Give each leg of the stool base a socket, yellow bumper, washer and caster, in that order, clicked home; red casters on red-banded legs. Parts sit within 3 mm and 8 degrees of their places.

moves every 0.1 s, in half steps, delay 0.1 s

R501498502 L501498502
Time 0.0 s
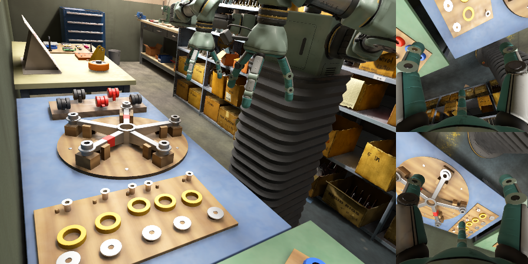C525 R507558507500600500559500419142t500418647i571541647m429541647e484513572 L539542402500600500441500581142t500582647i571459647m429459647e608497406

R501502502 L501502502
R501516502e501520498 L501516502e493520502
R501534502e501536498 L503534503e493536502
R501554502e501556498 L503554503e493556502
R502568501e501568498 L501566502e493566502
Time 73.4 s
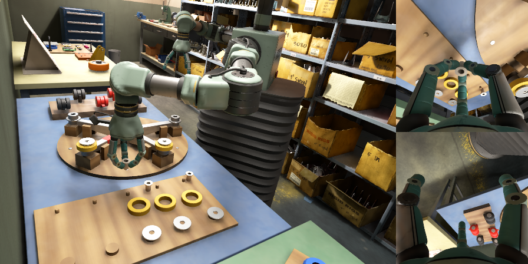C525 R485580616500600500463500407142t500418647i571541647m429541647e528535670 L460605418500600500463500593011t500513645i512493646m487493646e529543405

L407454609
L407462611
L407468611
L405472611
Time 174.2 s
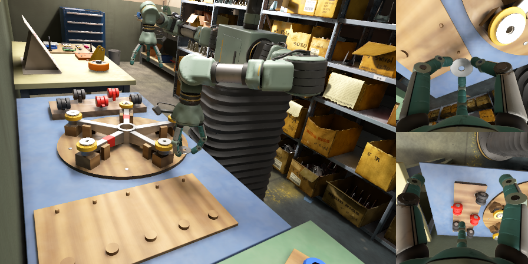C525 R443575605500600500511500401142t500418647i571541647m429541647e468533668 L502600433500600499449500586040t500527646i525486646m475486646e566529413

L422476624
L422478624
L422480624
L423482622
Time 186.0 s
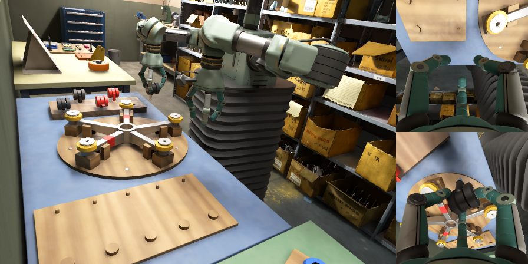C525 R459588543501600499587499451052t500468646i529518645m470518646e441538608 L513575440500600500413500549051t500534647i529483647m470483647e578523413

R591472403
R591474403496500499500
R589478402
R586486406
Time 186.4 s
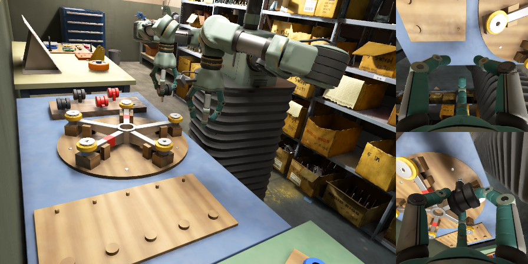C525 R474583527501600498587498451052t500467646i529518645m470518646e442536586 L513575439500600500413500549051t500534647i529483647m470483647e578523413

R576500420
R561512438
R537520465
R519520484
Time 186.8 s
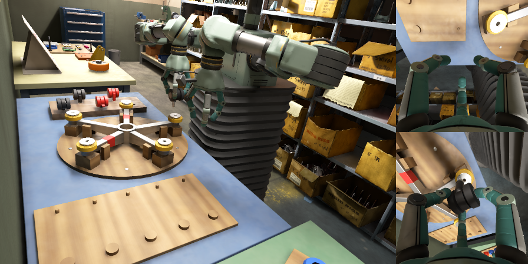C525 R489582510501600497587498451052t500467646i529518645m470518646e448536568 L514575439500600500413500549051t500534647i529483647m470483647e578523413

hold
R501506502498500499500
R501500502
hold
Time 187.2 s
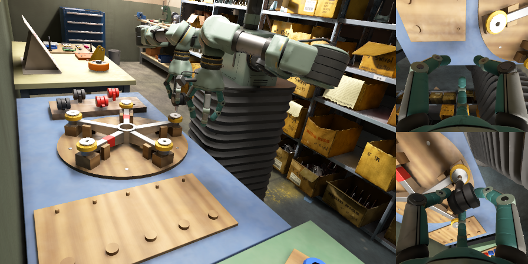C525 R491585508501600497587497451052t500467646i529518645m470518646e449539565 L513575440500600500413500549051t500534647i529483647m470483647e578523413

hold
hold
hold
R501496504
R500496506
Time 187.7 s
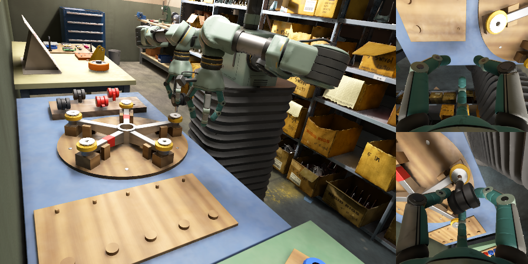C525 R491585508501600496587497451052t500467646i529518645m470518646e449539565 L513575440500600500413500549051t500534647i529483647m470483647e578523413

hold
hold
Ri467479481m535477479
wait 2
R501500502499500502500
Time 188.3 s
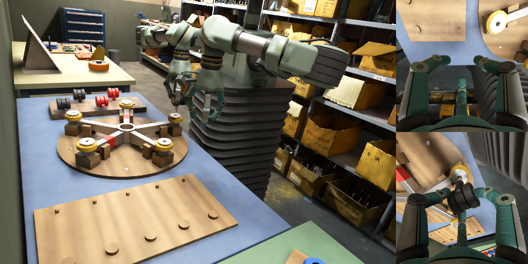C525 R491585508501600496587497451052t500467646i529517645m470518646e449539565 L513575440500600500413500549051t500534647i529483647m470483647e578523413

R503504505497500503500
R503508505495500505500
R502510507
R501512504497500503500
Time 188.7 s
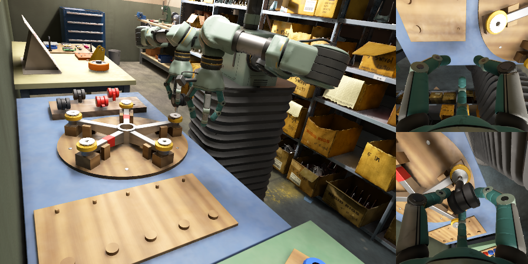C525 R491586508500600495587498451052t500467646i529517645m470518646e449539566 L513575440500600500413500549051t500534647i529483647m470483647e578523413

R501512504
R501514502
R503514503
R501514502
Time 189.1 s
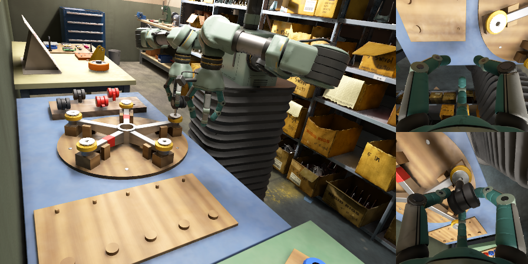C525 R491588509499600494587498451052t500467646i529517645m470518646e449541566 L513575440500600500413500549051t500534647i529483647m470483647e578523413

R501512502
hold
R501502502
hold
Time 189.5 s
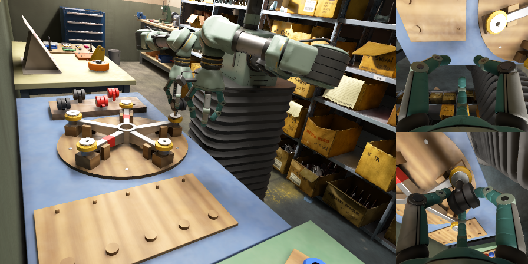C525 R491591508499600494587498451052t500467646i529517645m470518646e449543566 L513575440500600500413500549051t500534647i529483647m470483647e578523413

hold
R501504502t500534483i461477476m540474473
R501518502t500535482i460476474m541473471
R501530502
R501538504498500499500
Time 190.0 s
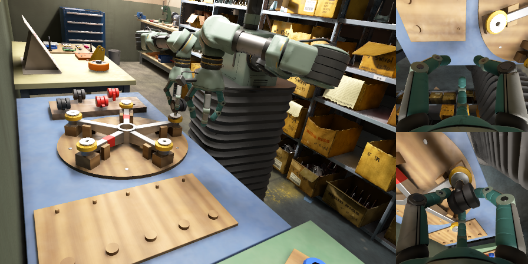C525 R491592508499600494587498451051t500467646i529517645m470517646e449543566 L513575440500600500413500549051t500534647i529483647m470483647e578523413

R501538504496500499500
R498540506
R498542506496500499500i460476473m543475471
R498534506
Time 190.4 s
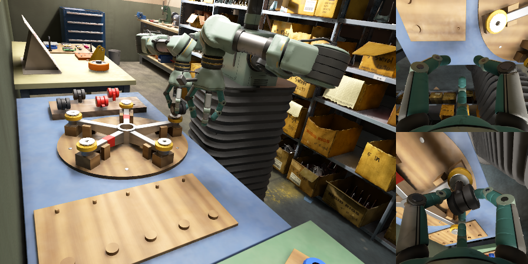C525 R491596509499600492587497451051t500468645i527518644m469517645e449547567 L514575440500600500413500549051t500534647i529483647m470483647e578523413

Ri462476476m544476472
hold
hold
hold
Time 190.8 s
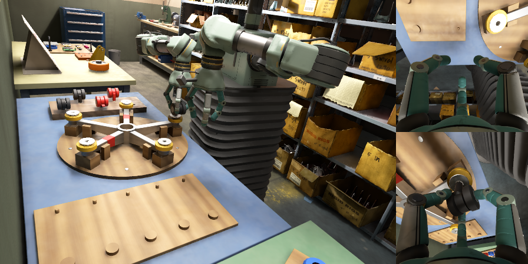C525 R491596509499600490587496451050t500469645i526518643m468518645e448548568 L514575440500600500413500549051t500534647i529483647m470483647e578523413

R497520503
R497512503
R497504503
R499498504t500526489i470481485m535480482
R499496504t500509497i489493496m513492496
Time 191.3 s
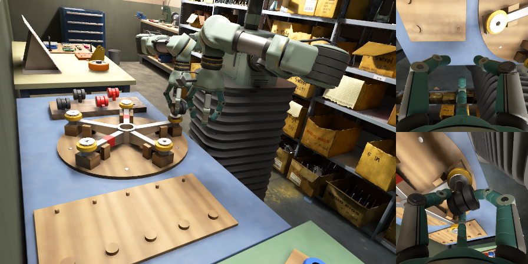C525 R491596509499600491587496451051t500469645i526518644m469518646e448547568 L514575439500600500413500549051t500534647i529483647m470483647e578523413

Rt500499500i499500500m499500500
Rt500498500i501500500m499501500
Rt500497500i501501500m498501500
hold
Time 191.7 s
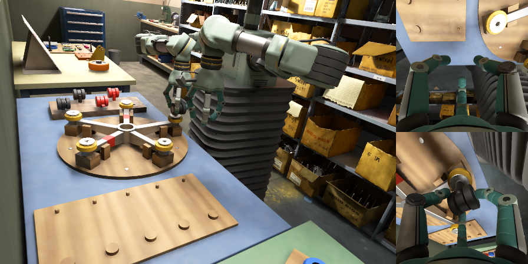C525 R491595509500600492587496451056t500466645i529520644m466520646e448547568 L513575440500600500413500549051t500534647i529483647m470483647e578523413

hold
Rm499500500
R501494502
R501478502i499499499
R501458504t500496500i502501500m497501500
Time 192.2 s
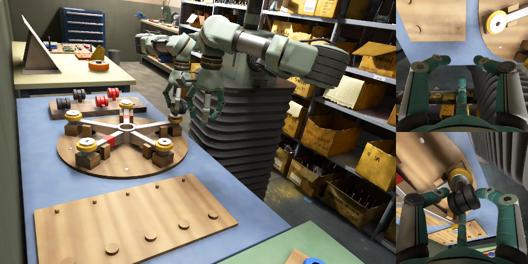C525 R491595509499600492587497451059t500465645i530520644m465520646e448547568 L513575440500600500413500549051t500534647i529483647m470483647e578523413

R496432505t500494501i506502501
R487418509t500493501i508502502
R461422520i506501502m499501501
R430438535502500499500t500497501
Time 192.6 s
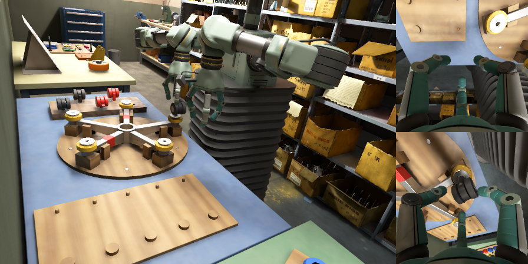C525 R490585509499600492587497451069t500458646i536522646m463521646e448541568 L513575439500600500413500549051t500534647i529483647m470483647e578523413

R399460549
R382478558502500499500
R373490560502500501500
R371498562504500501500
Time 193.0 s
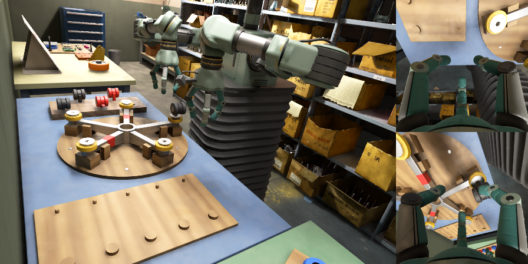C525 R476579515500600493587496451072t500456647i538522646m462522647e444534580 L513575440500600500413500549051t500534647i529483647m470483647e578523413

R371504562
R371510562504500501500
R373514562504500501500
R373518562504502501500
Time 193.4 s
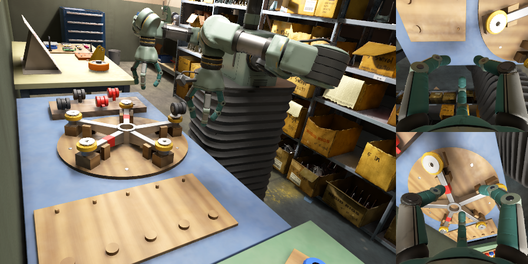C525 R455580525500600495587497451072t500456647i538522646m462522647e441532596 L513575440500600500413500549051t500534647i529483647m470483647e578523413

R373520562504502501500
R373524560504502501500
R373528560504500501500
R376532559504500501500
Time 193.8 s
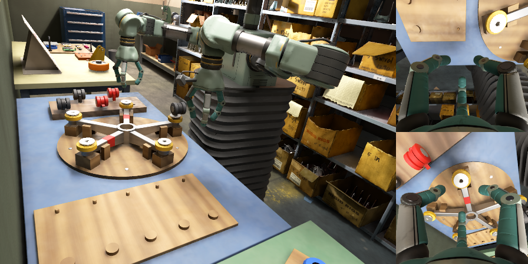C525 R434583535500600497587498450072t500456647i538522646m462522647e441531606 L513575440500600500413500549051t500534647i529483647m470483647e578523413

R376538559504500501500
R380544558504500501500
R396548552
R415548543
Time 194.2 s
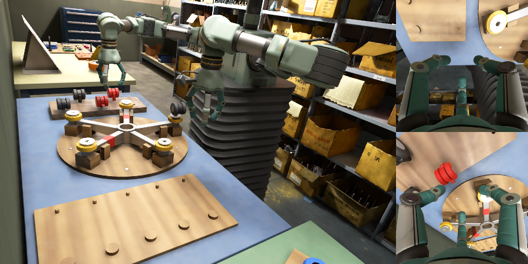C525 R414589544500600499587499450072t500456647i538522646m462522647e441532610 L513575440500600500413500549051t500534647i529483647m470483647e579523413

R444542530
R468534518
R485524508
R495514505
